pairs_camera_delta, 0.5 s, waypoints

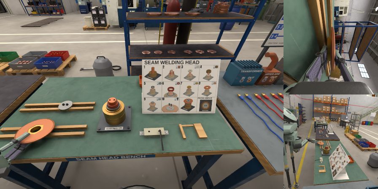R -513 195 537, 26 -50 83, 4 -85 -53, 19. Base. Head -4 40. Camera 538, 0 -77 -64

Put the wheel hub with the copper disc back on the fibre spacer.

position x=+3 y=-39 z=-32 rotation rx=+10.4 ry=+3.8 rz=-1.0 grip=-19 | base forward=+0 left=+0 turn_left=+0.0 | head pan=-0.2 tilt=+0.0
